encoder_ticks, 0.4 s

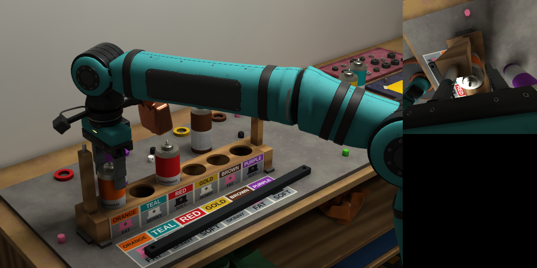R joints -10 11 80 0 90 118, 755 126 130, 0 0 -100, 95 -30 0, 61. Base. Camera 29 897 738, 49 -75 -44, -84 -55 -1
1930,2169,2955,2045,3068,3391,61,0,0,2048

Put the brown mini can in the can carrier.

1934,2170,2919,2047,3098,3381,61,0,0,2048
